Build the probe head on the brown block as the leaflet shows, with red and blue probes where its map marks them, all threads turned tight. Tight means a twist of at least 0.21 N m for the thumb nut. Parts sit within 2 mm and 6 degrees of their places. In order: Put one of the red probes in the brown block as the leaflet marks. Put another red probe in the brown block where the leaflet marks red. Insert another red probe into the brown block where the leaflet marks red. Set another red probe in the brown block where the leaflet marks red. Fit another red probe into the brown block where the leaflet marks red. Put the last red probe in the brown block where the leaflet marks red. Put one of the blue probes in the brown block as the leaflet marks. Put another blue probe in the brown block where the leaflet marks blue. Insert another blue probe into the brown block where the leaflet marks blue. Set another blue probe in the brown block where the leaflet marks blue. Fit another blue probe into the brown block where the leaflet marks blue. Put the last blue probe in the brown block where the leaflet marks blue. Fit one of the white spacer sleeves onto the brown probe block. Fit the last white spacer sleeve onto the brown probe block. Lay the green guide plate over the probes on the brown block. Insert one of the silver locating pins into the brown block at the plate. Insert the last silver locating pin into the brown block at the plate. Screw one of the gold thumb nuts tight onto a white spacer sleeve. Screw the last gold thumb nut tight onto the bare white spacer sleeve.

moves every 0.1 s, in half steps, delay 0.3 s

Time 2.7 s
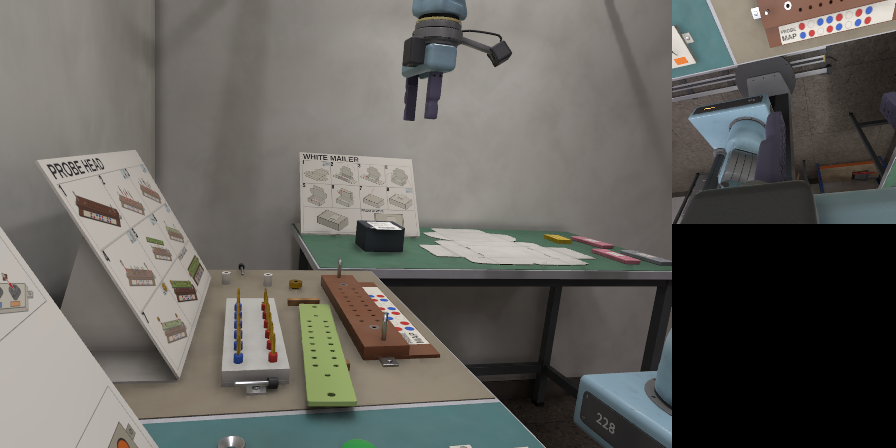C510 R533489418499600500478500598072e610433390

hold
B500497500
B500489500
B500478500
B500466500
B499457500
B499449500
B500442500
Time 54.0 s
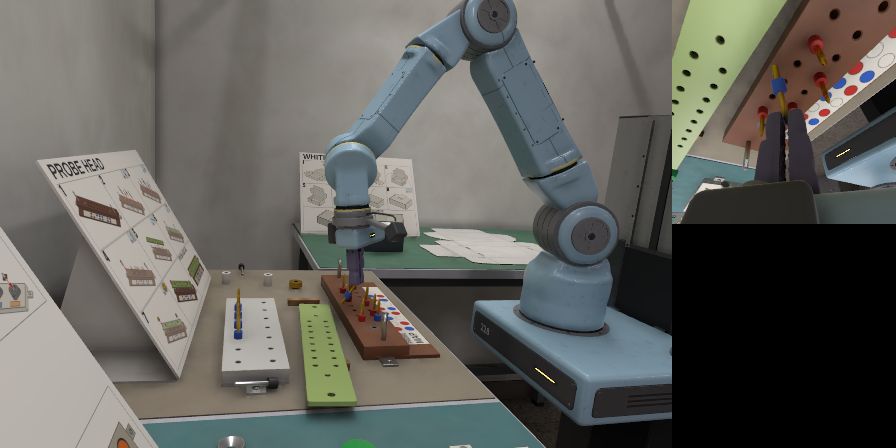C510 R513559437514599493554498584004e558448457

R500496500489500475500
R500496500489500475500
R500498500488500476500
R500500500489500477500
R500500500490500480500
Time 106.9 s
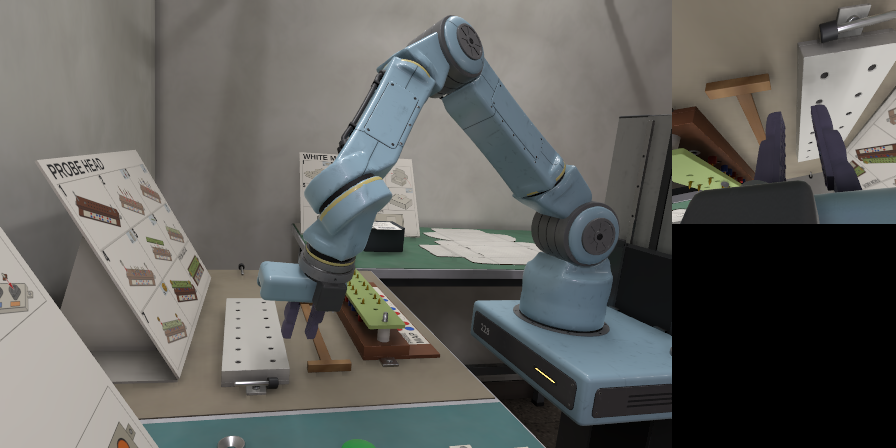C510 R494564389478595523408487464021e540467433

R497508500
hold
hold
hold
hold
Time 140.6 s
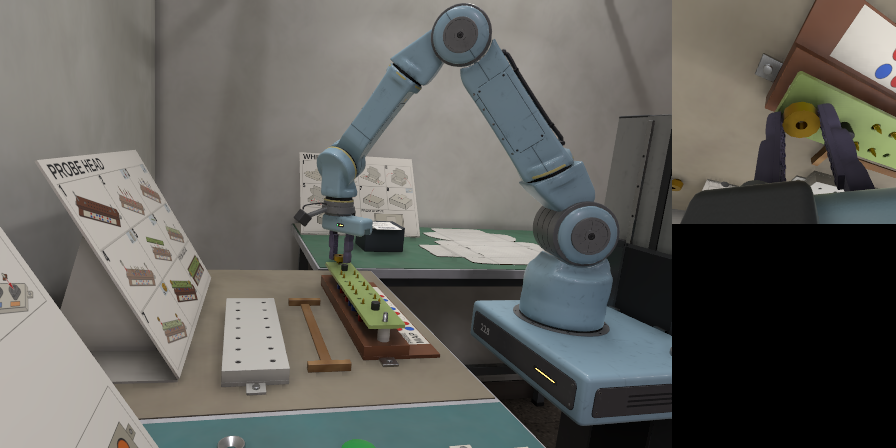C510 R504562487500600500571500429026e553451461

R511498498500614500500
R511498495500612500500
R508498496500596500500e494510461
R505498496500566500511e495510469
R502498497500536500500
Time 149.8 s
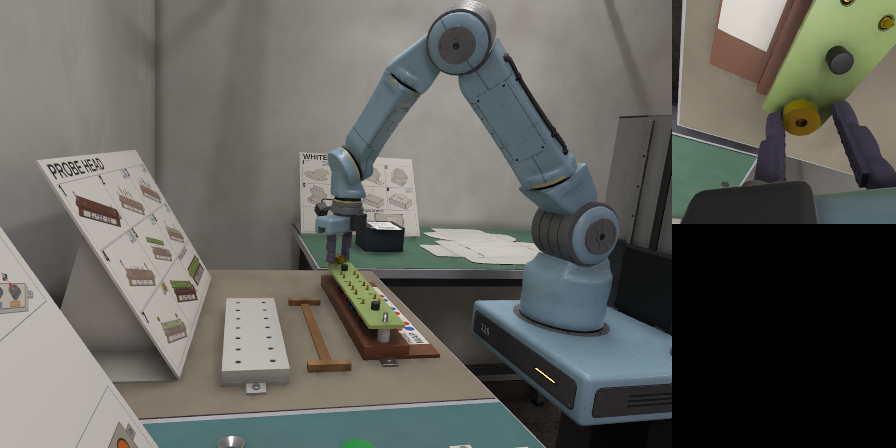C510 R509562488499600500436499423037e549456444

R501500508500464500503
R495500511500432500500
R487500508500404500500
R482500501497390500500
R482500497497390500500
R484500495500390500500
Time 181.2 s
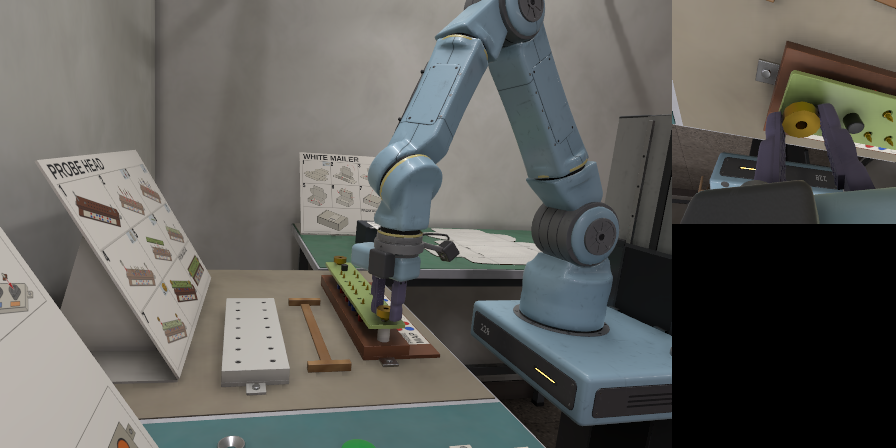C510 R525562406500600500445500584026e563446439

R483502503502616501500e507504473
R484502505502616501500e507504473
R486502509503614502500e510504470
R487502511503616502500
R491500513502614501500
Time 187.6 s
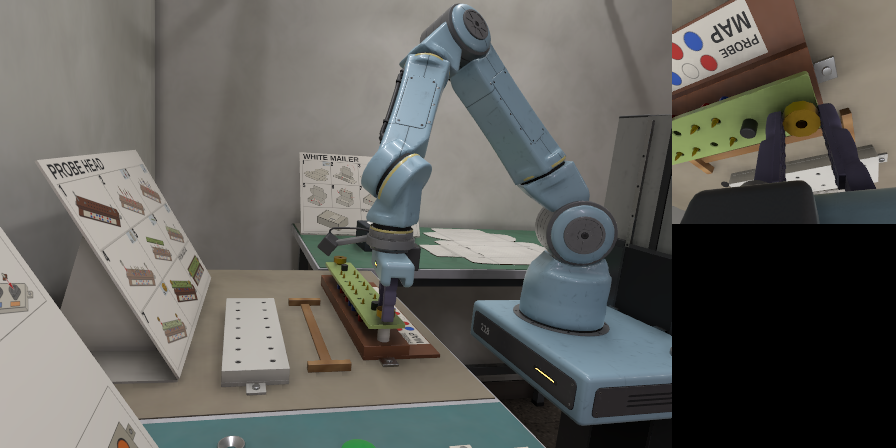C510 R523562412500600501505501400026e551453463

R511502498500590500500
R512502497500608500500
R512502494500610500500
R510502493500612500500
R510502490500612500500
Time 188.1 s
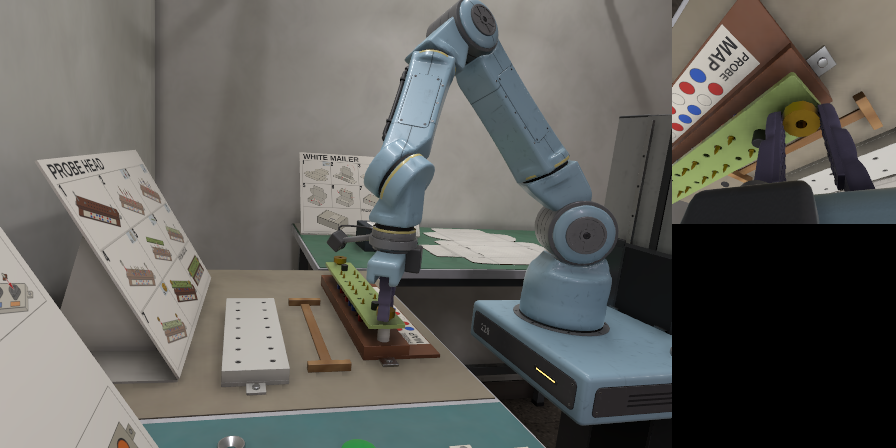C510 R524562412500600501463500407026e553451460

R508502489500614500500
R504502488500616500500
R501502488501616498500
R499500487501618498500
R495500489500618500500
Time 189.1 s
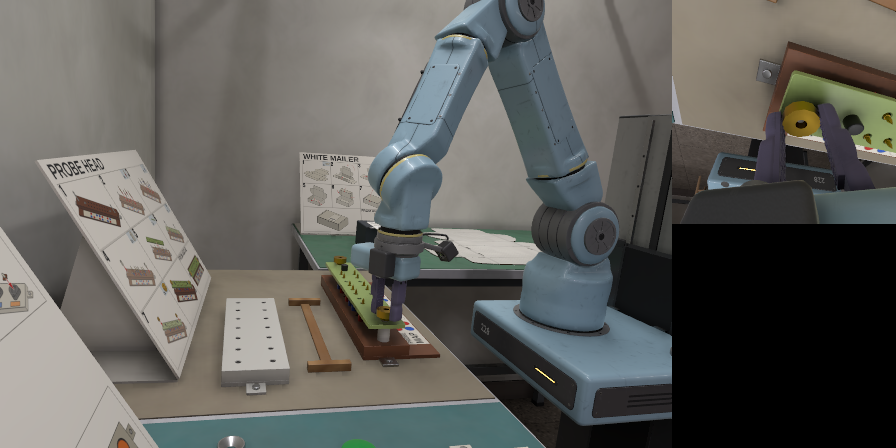C510 R525562406500600499443501582026e563446440

R486502502501618498500e507504473
R486502505500618500500e509504474
R489502509502618501500e511504471
R492502511502618501500
R493502513500616500500
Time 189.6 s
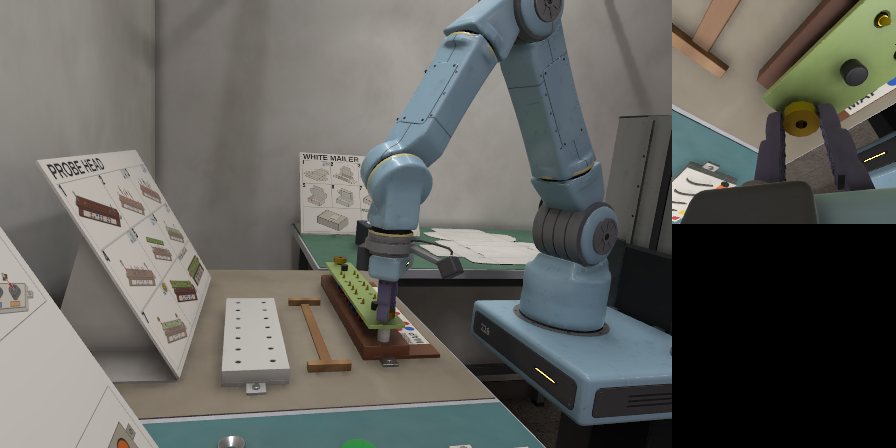C510 R522562406500600499547501588026e566447431

R497502515501618498500
R499502514501616498500
R504502515500618500500
R507502515501618498500
R509500511501616498500
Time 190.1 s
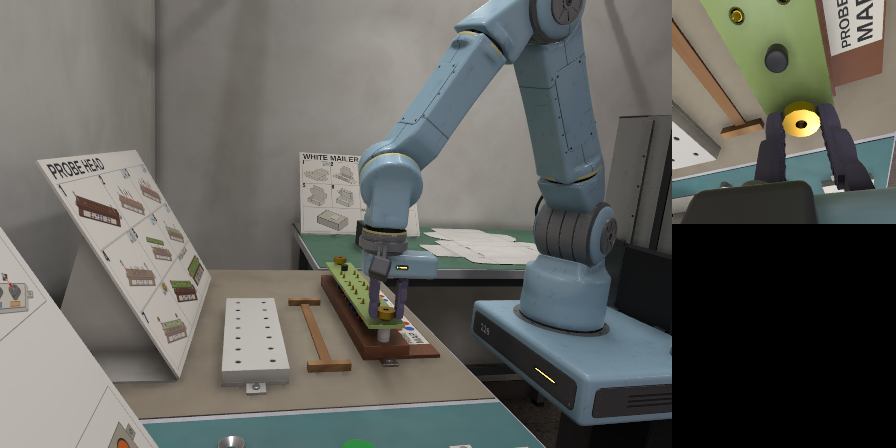C510 R520562409499600499600501497026e570448423

R510500510503614500500
R513500507501616498500
R512500504500598500500
R509500501502566501511
R504500501500534500500
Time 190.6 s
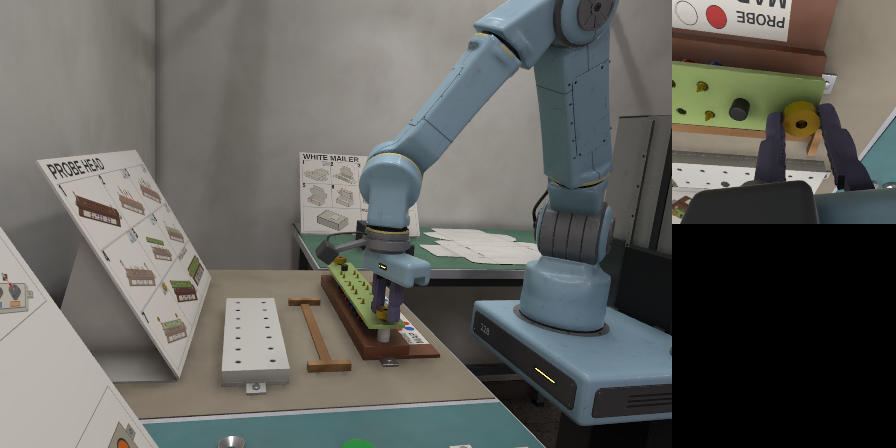C510 R522562412500600500542500409026e575450413

R503500500500514500500
hold
hold
hold
R498500506500482500500
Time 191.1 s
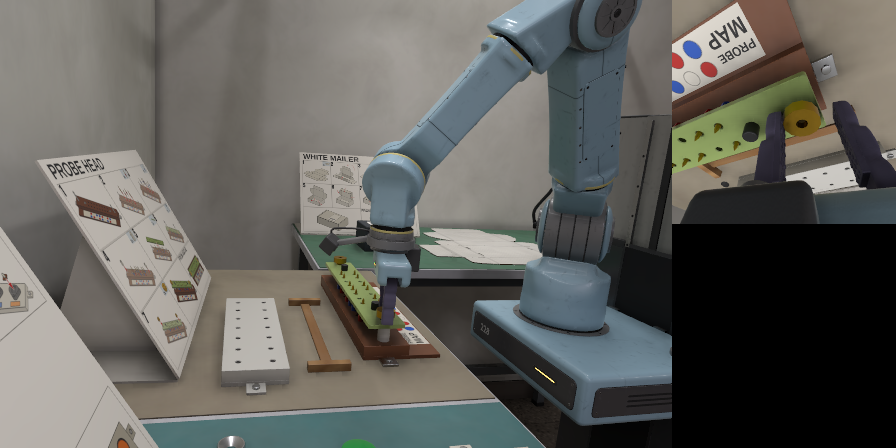C510 R523562412499600500498500400037e579452407

R495502511500462500503
R488502506500432500500
R484500495498404499500
R484498491498392499500
R485500489500388500500
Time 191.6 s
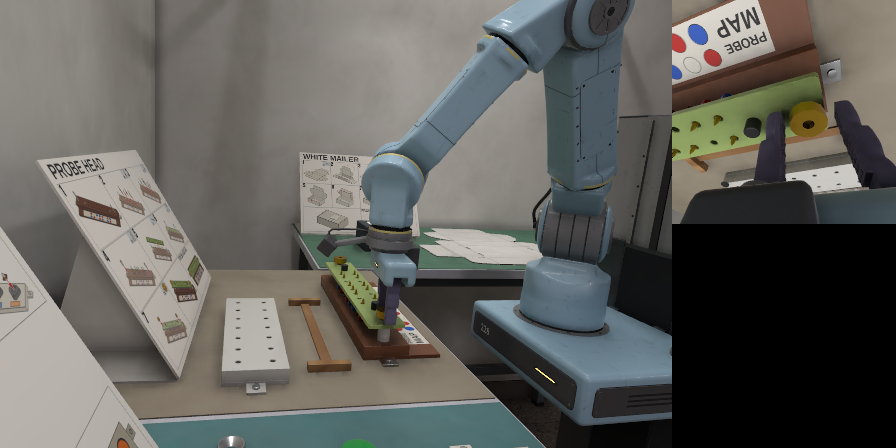C510 R523562413499600500519500402040e578451409

R489500485500388500500
R493500483498388499500
R496500482498386499500
R500502480500388500500
R504502481500390500500
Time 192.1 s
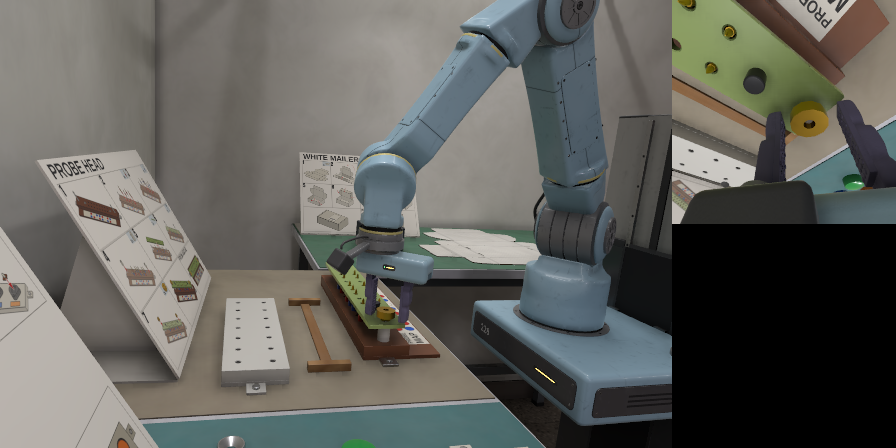C510 R519562410499600500594500465040e571449418

R507500483500388500500
R511500485498388499500
R515500486498388499500
R516500492500390500500
R519498494500390500500
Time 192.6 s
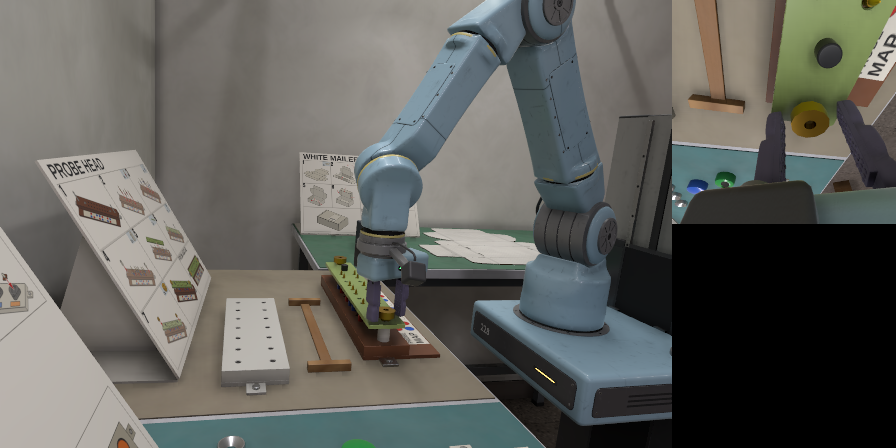C510 R520562405500600499576501565040e567448425

R518500499500388500500
R518500503498388499500
R518500506498390499500
R517498510500390500500
R515498513500390500500
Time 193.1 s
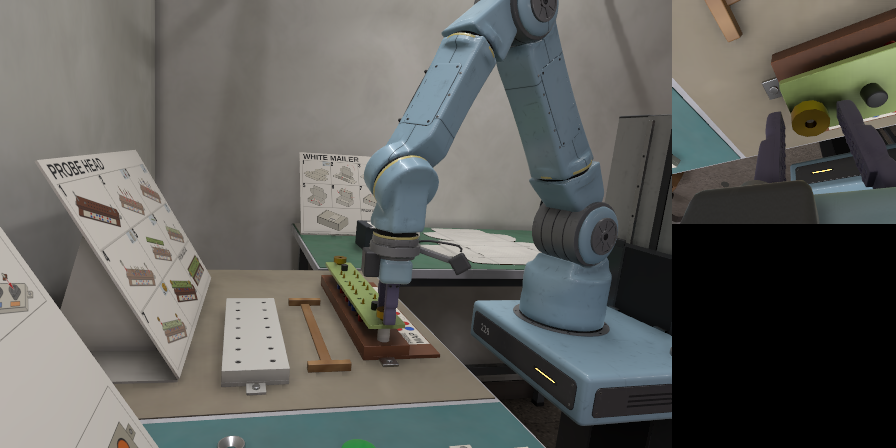C510 R524562404500600500481500598040e565447433

R511500518500390500500
R506502519498390499500
R504502518498388499500
R499500519500388500500
R497500518500390500500
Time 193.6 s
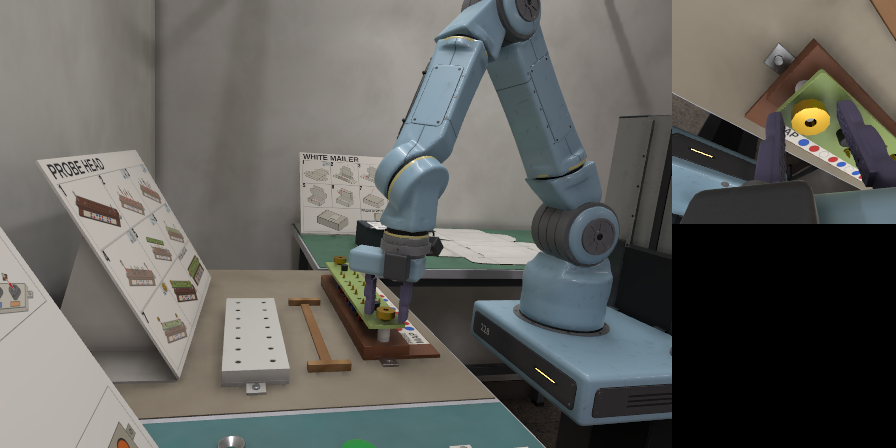C510 R528562407500600500406500533040e562446442

R491500516498388499500e475512548
R487500515498388499500
R483500513498390499500
R484500508500396500500
R485500504500406500500
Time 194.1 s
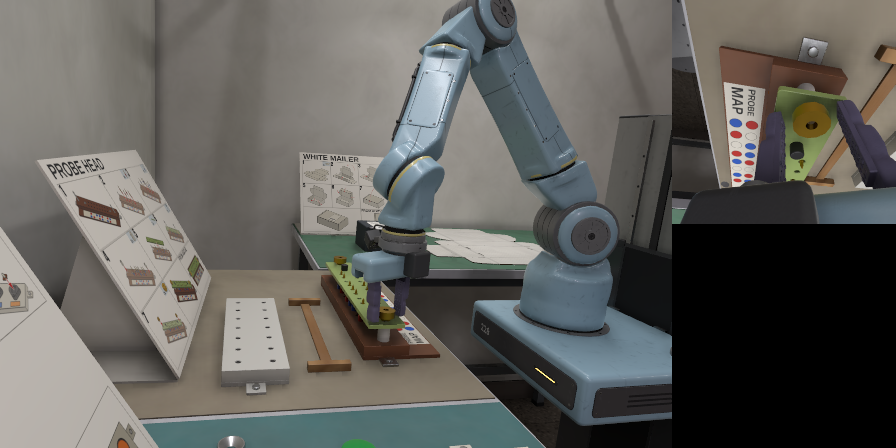C510 R527562412500600500425500434040e558448453

R487500501498420499497
R492500494498452499500
R497500490500484500460
R500500490
hold
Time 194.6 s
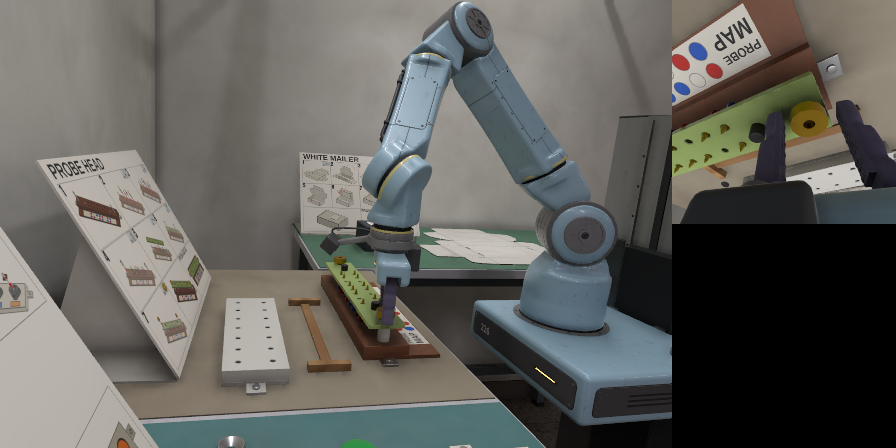C510 R523562413500600500501500400037e552452463

hold
hold
hold
R506502499500546500500
R510502497500590500500
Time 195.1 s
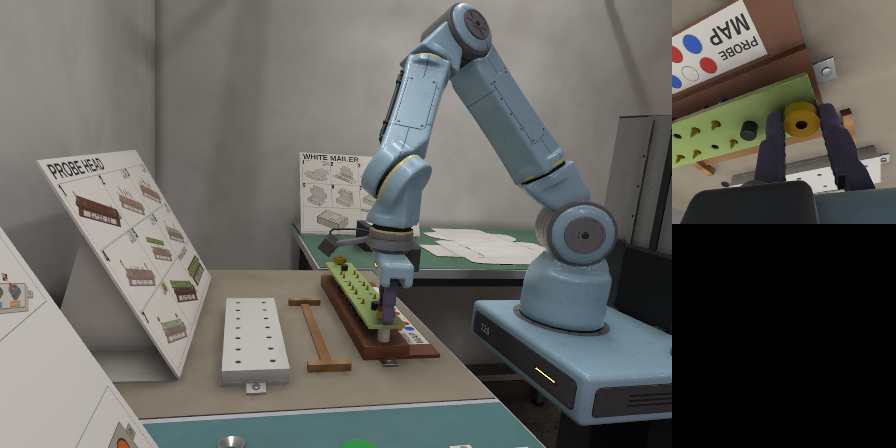C510 R523562412500600500504500400026e551453462

R511502495500608500500
R512502494502610501500
R510502493502610501500
R509502491502614501500
R505502489501614498500
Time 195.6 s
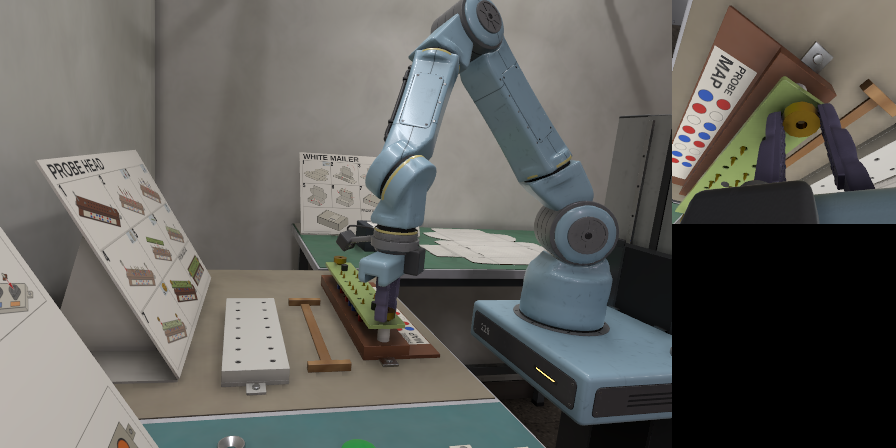C510 R525562411500600500444500417026e554450457

R504502488501618498500
R501502488503618500500
R498502489503616500500
R495502489501618498500
R493502490500620500500
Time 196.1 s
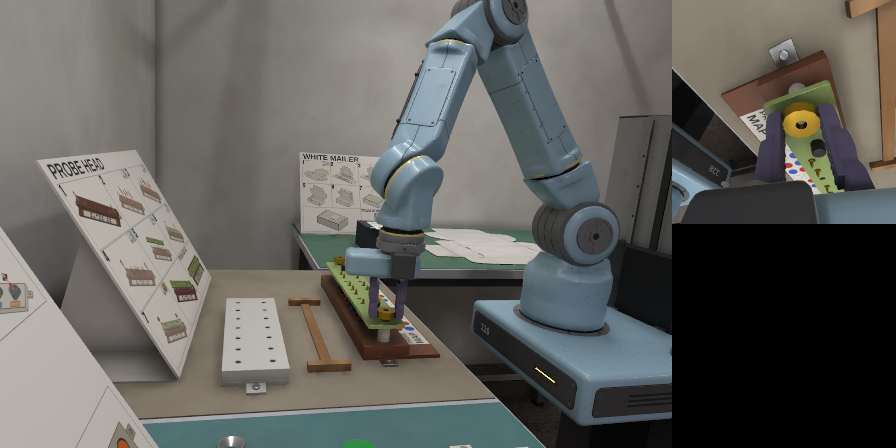C510 R527562408500600500401500510026e560447447

R490502493501616498500
R489502495501616498500
R487502498503616500500
R487502501503616500500
R488502503502616501500
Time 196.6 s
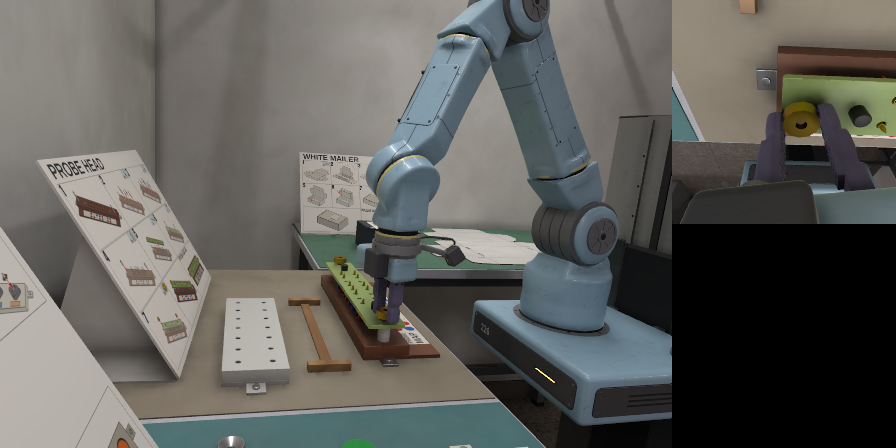C510 R525562406500600499465501594026e564446437

R489502505502618501500
R490502507503616500500e509504474
R493502510501616498500
R495502511500618500500
R498502513502616501500
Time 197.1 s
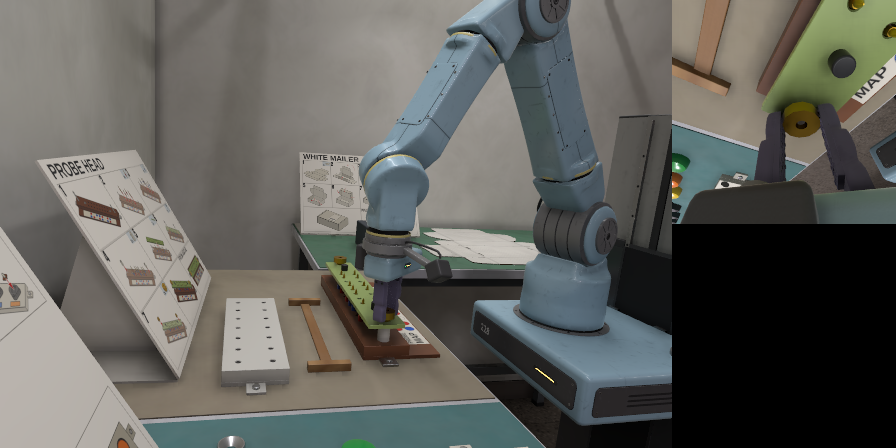C510 R521562406500600499567501574026e567447428

R501502513503616500500
R503502512501618498500
R506502512500618500500
R509500509502616501500
R511500508502618501500
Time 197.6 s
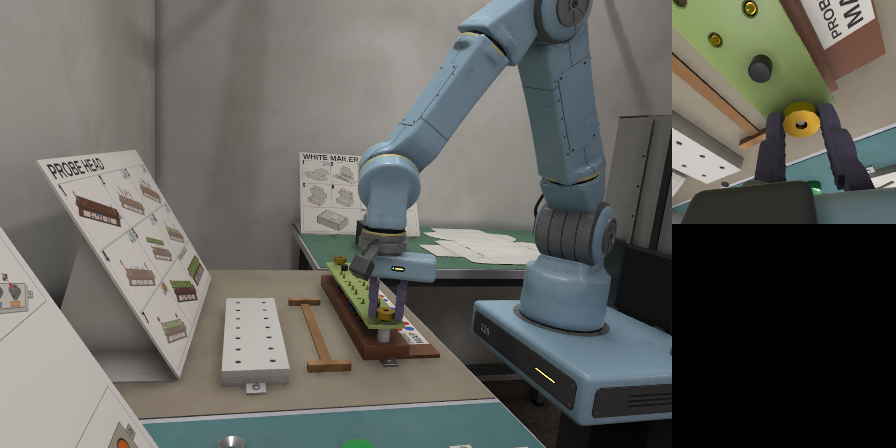C510 R520563410500600500596500472026e570448420

R511500505502616501500
R510500503502598501500
R507500500502566501511
R504500501500536500500
hold
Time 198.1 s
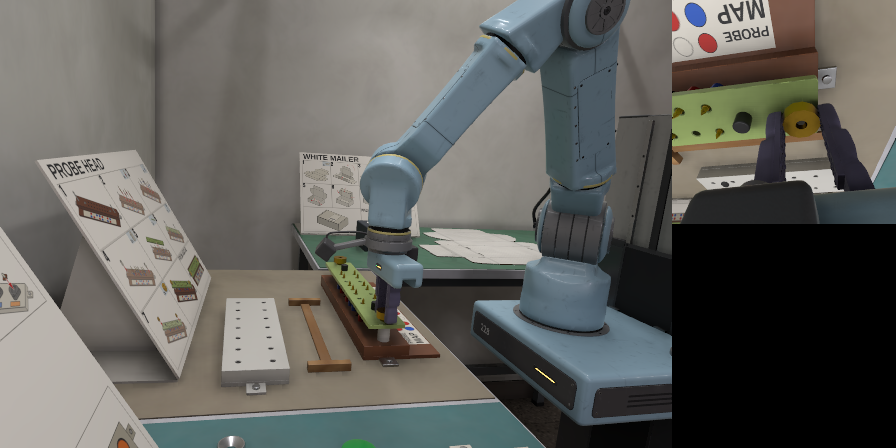C510 R523563412500600500520500402026e577451409

hold
hold
hold
R496500505500484500500
R493500510500464500503
R488500506500432500500
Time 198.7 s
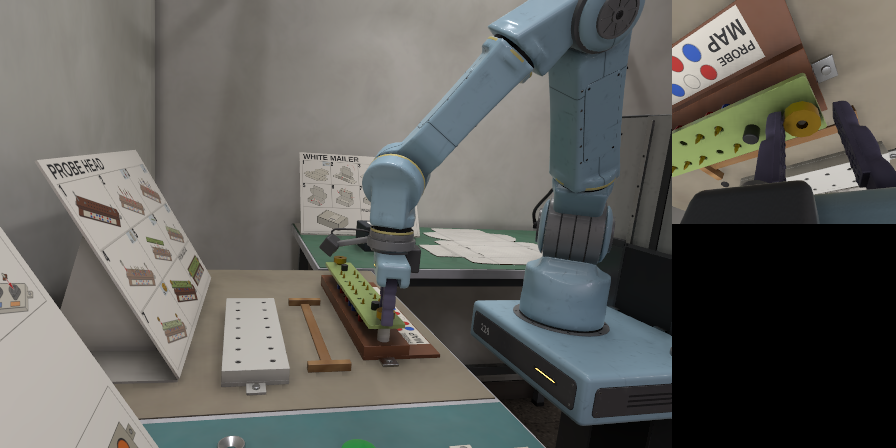C510 R523563412500600500497500400037e579452406

R487500498501404498500
R484500491501392498500
R484500488498388499500
R489502485498386499500
R492500484498388499500
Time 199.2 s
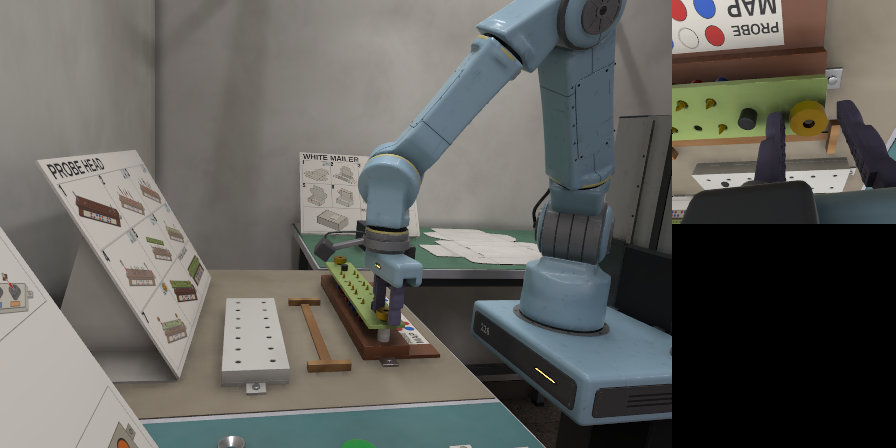C510 R521563413500600500544500410040e575451411

R496500482498388499500
R500500480498388499500
R504502481500390500500
R507500483500390500500
R511500485500386500500
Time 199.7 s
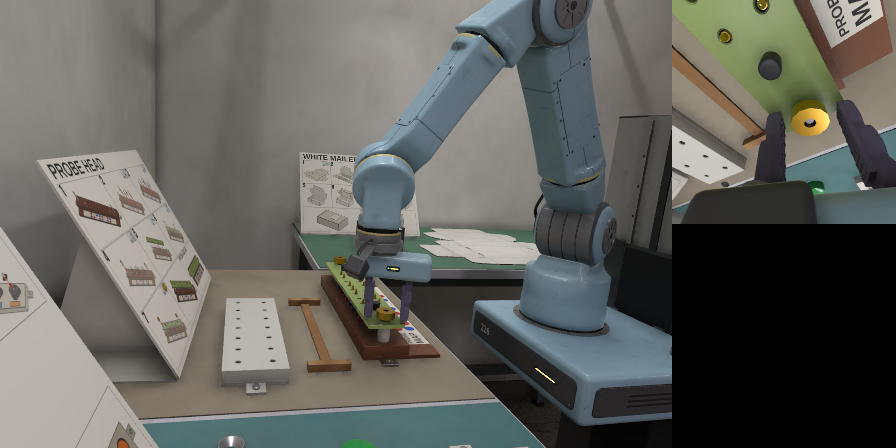C510 R519563409500600500600500495040e569449420

R514500488498390499500
R517500490500390497500
R516500495501388498500
R518500499500388500500
R520500502498390499500
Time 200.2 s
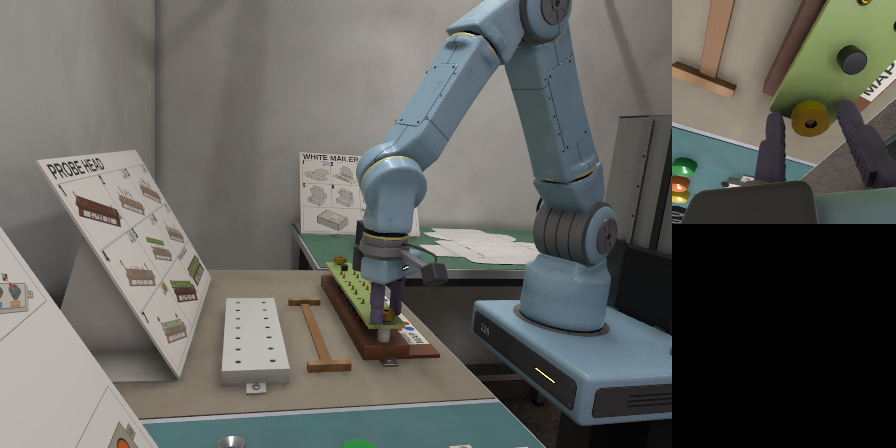C510 R521563404500600500554500584040e566448427

R520498507498388499500
R517500510500390500500
R515500513500388500500
R511500515500388497500
R506500519498388499500
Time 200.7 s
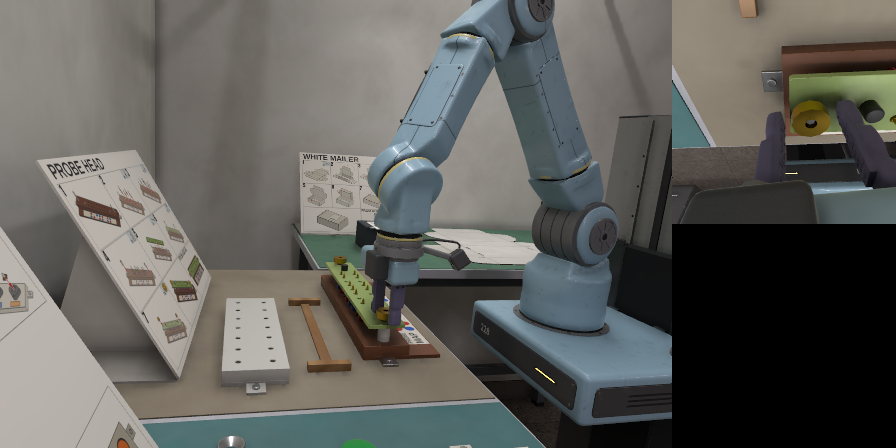C510 R526563404500600500453500588040e564447435

R503500520498388499500
R501500518500390500500
R494500518500388500500
R490500517498386499500
R487500515498388499500
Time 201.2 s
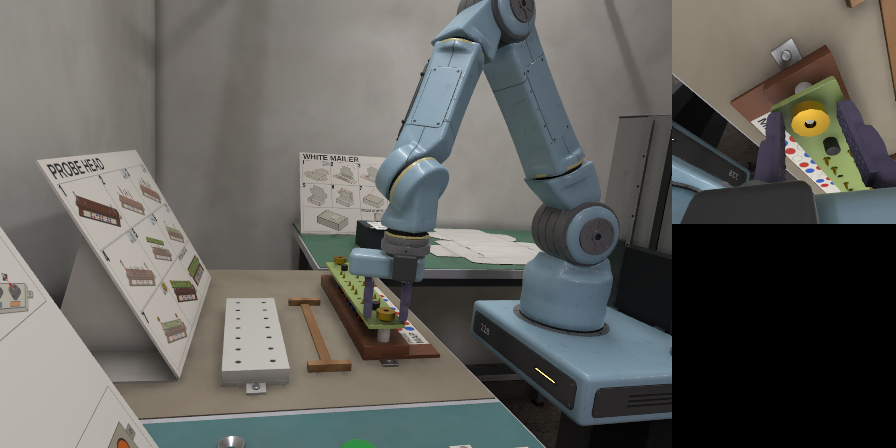C510 R528563409500600500400500503040e561446445

R485500511500390500500
R485500507500394500500
R485500504500406497500
R486500502500422497497
R491500496500452500500
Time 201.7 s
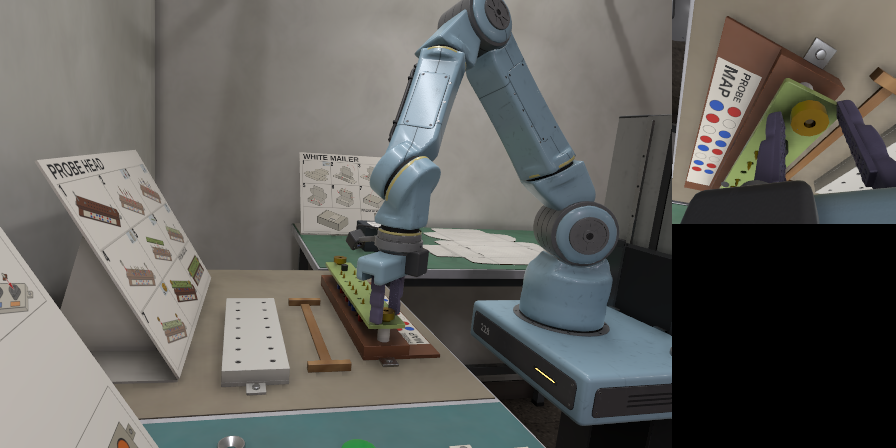C510 R526563413499600500448500414040e556449456

R498500489500484500462
R501500488
hold
hold
hold
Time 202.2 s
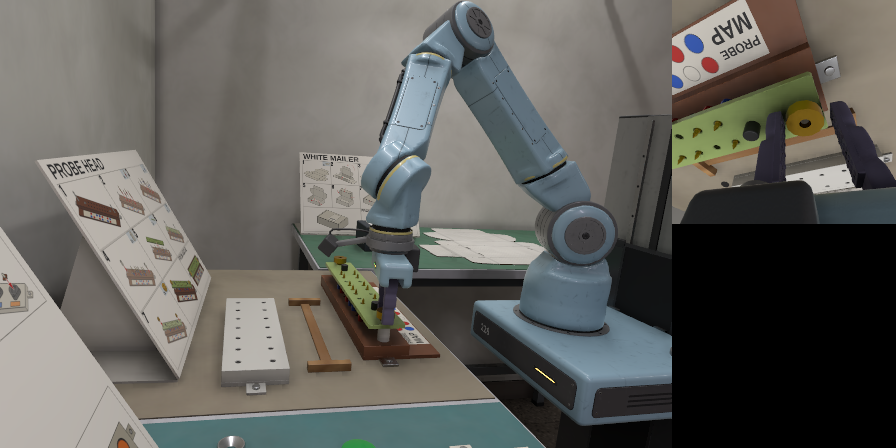C510 R523562412500600500504500400031e551452461

hold
R505502496499546502500e506494492
R510502497499592502500
R512502494500610500500
R512502494502612501500
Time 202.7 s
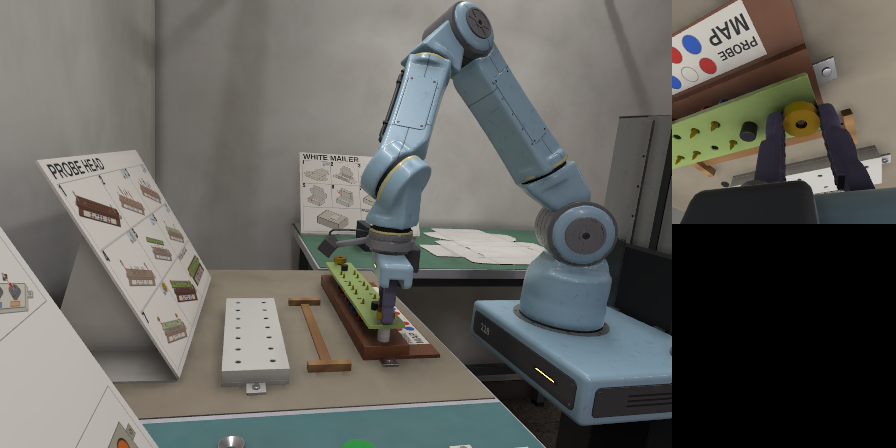C510 R523563412500600501503501400026e551453461

R510502490502610501500
R508502489502612501500
R507502487502612501500
R504502488502612501500
R501502486502610501500
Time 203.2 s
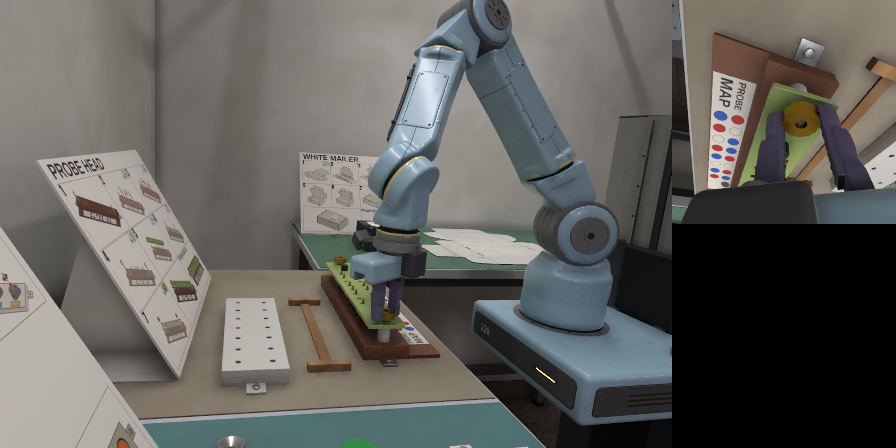C510 R526563411500600500421500438026e556449453

R498502486502612501500
R495502486502610501500
R494502488502612501500
R490502490500610503500
R489502492500610503500
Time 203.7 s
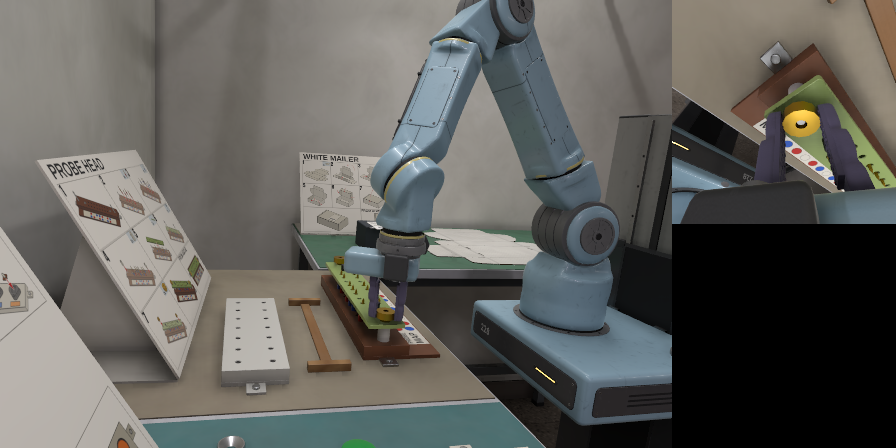C510 R527563408500600501407500536026e561447442

R486502495502612501500
R487502498502608501500
R487502501502610501500
R486502502502612501500
R489502505502612501500
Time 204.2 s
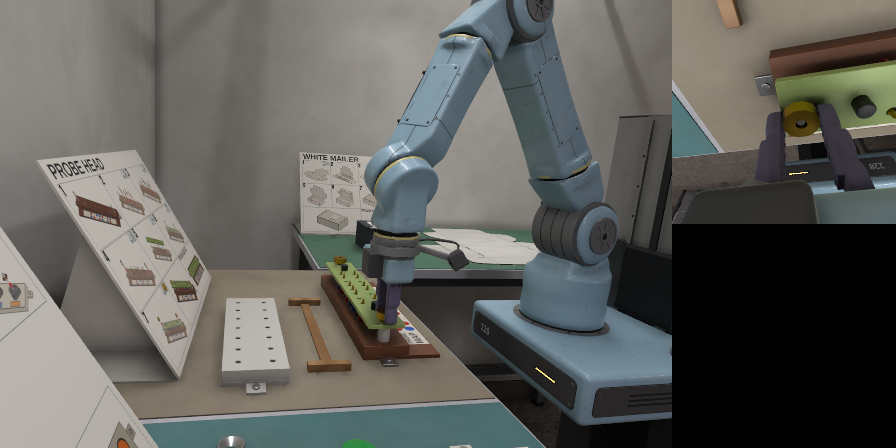C510 R524563405501600500484500599026e564447434

R490502507503612502500
R493502510502610501500
R495502511502610501500
R497502510502608501500
R499502512502610501500
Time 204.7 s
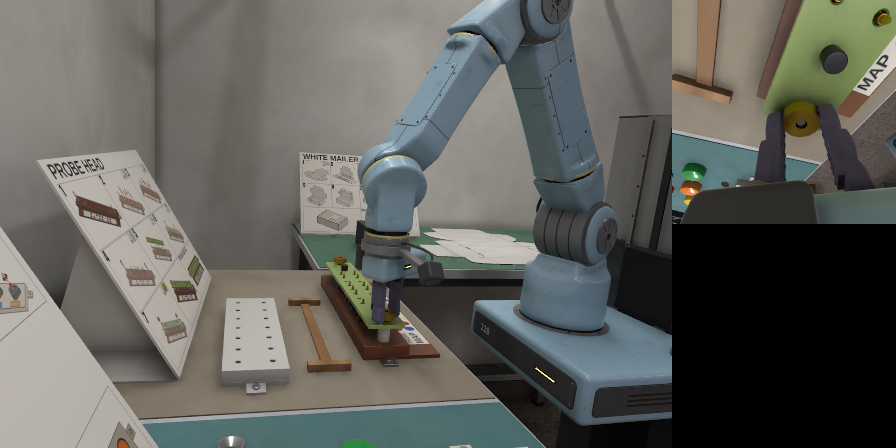C510 R521563406500600500577500564026e567448426

R503502512502610501500
R505500511502606501500e516506475
R506500509502590501500
R505500506502574501500
R505500504500550500500
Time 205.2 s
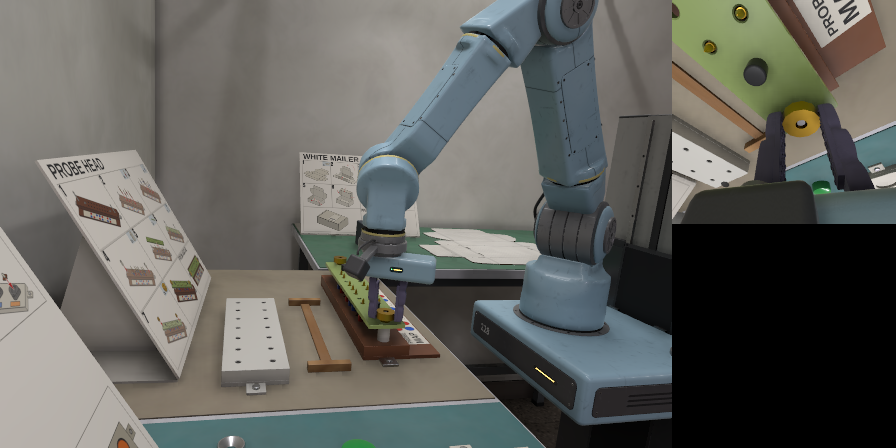C510 R520563410500600500594500467026e572449417

R503500502500530500500
R504500501500518500500
R503500500
hold
hold
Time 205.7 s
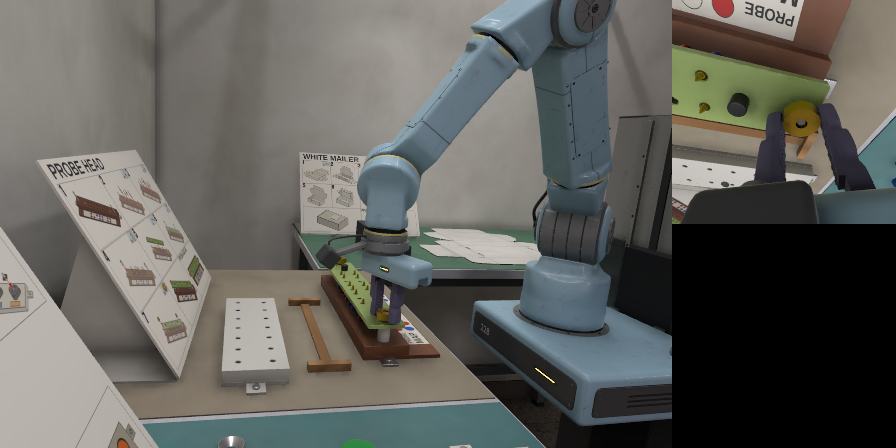C510 R521563411500600500561500421026e574450413

R503500500500514500500
R504500501500528500500
R504500501500530500500
R503500500500524500500
R503500500500516500500
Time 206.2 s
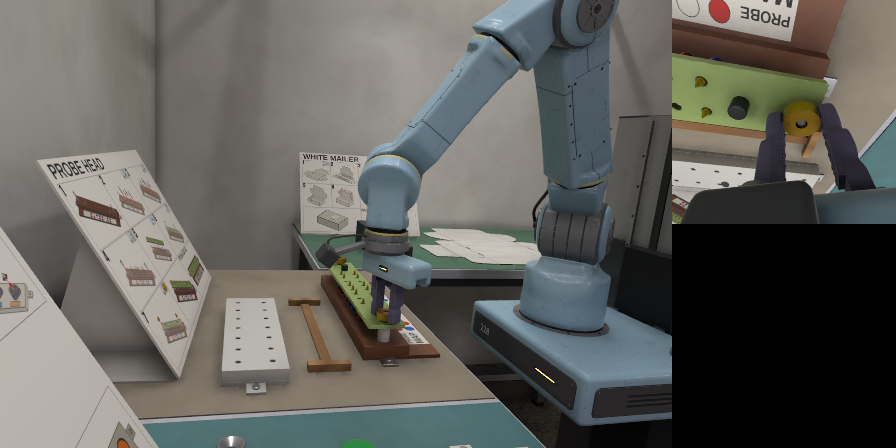C510 R521563411500600500556500417027e575450412

hold
hold
R501500498500500500510
R501500498500500500507
hold
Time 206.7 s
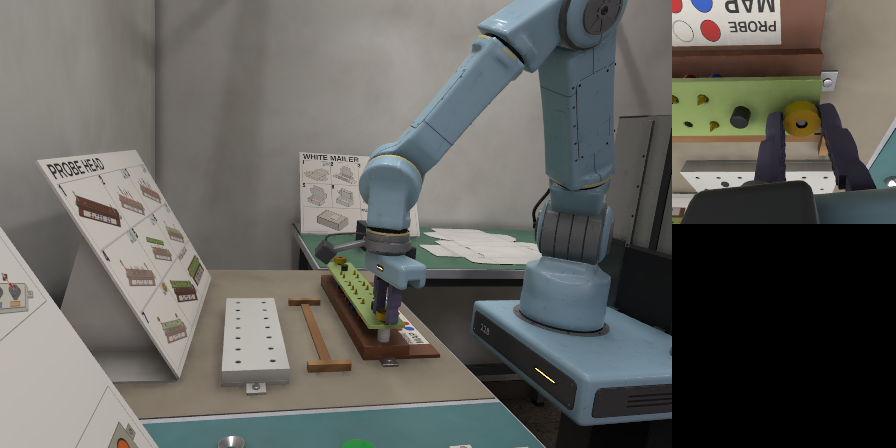C510 R522563412500600500540500408027e576451410

hold
R501498498
R500478500
R499450502498498499538
R498426506
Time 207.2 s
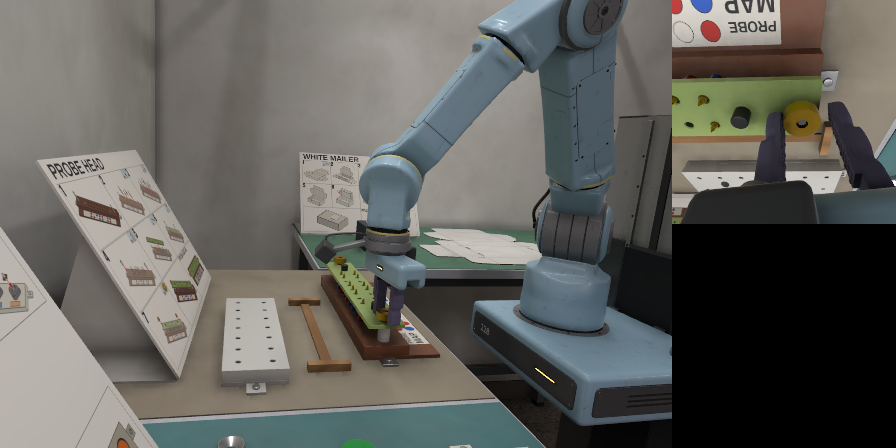C510 R522563412499600500539501408034e576451410

R496410509
R497410508
R497416508
R496438505
R498460503
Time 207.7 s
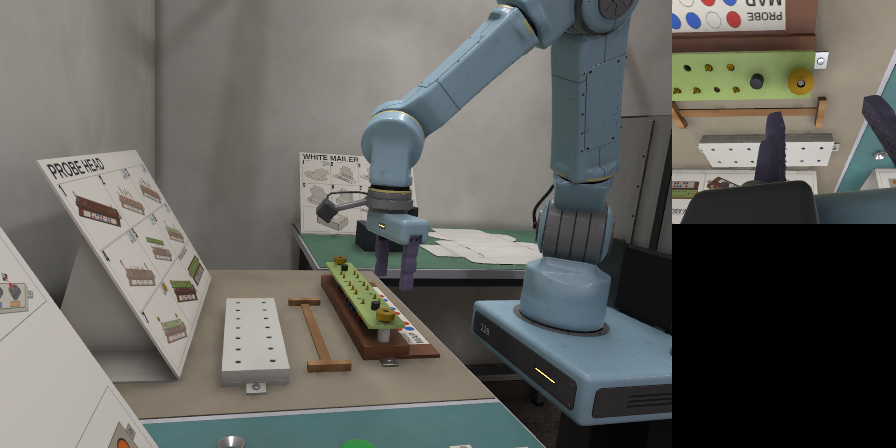C510 R521545413500600499540500408066e584445416

R499480502
hold
hold
hold
hold
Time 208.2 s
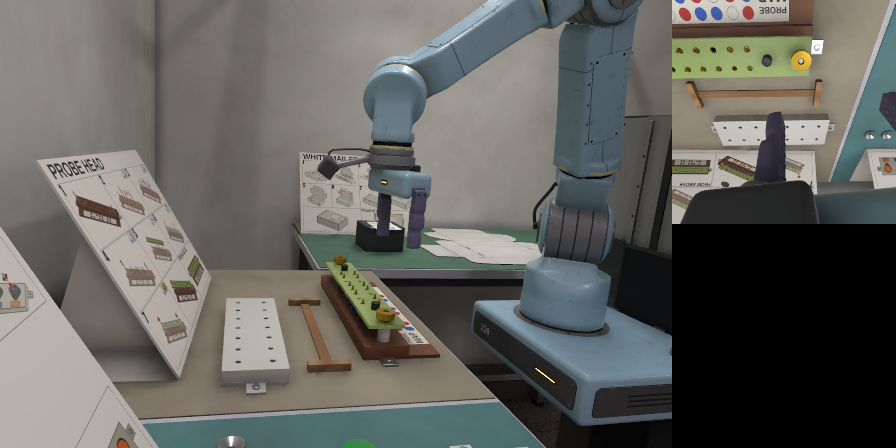C510 R521533414500600500540500408072e590440423

hold
hold
hold
hold
hold
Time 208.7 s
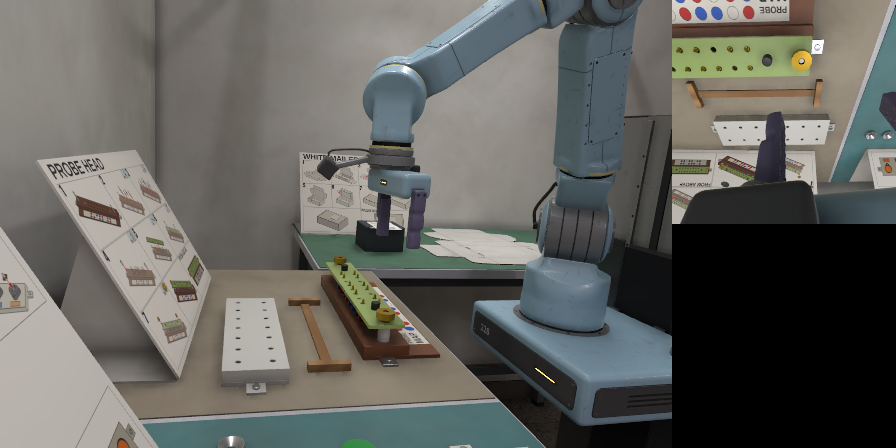C510 R521533414500600500540500408072e590440423

hold
hold
hold
hold
hold
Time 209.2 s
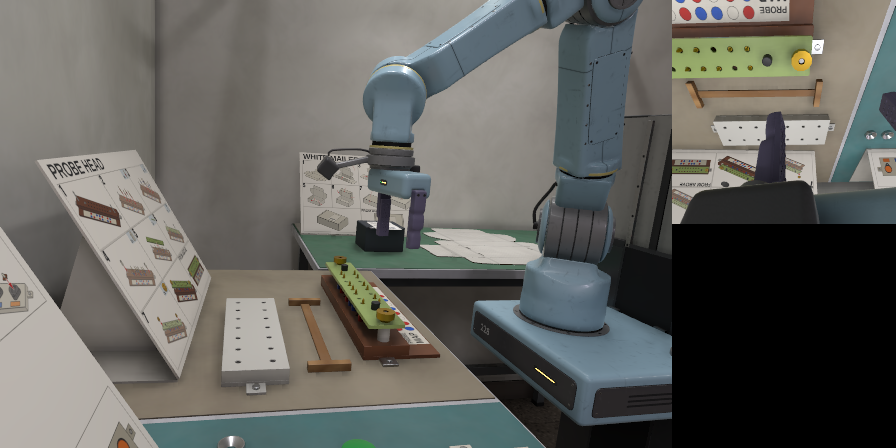C510 R521533414500600500540500408072e590440423

done
